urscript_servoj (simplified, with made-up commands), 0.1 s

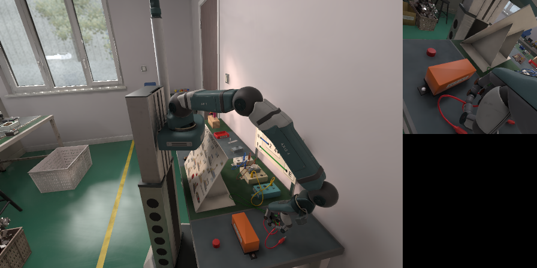R joints 38 73 65 77 -165, 435 -320 881, -7 -13 -99, -65 76 -6, 0, tips 18 37 106, 21 48 107, 6 44 67. Torso joints 782. Base. Camera 234 -839 1491, -10 91 -40, 100 9 -4
servoj([0.6598, 1.2741, 1.1334, 1.3382, -2.8882])
rq_move(255)
set_thumb([0.018, 0.037, 0.106])
set_index([0.021, 0.048, 0.107])
set_middle([0.006, 0.044, 0.067])
set_torso([0.782])
set_base([0.000, 0.000, 0.0000])

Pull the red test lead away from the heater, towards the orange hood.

servoj([0.6754, 1.3242, 1.0829, 1.3786, -2.8808])
rq_move(254)
set_thumb([0.018, 0.040, 0.105])
set_index([0.021, 0.044, 0.105])
set_middle([0.006, 0.044, 0.066])
set_base([0.000, 0.000, -0.0002])
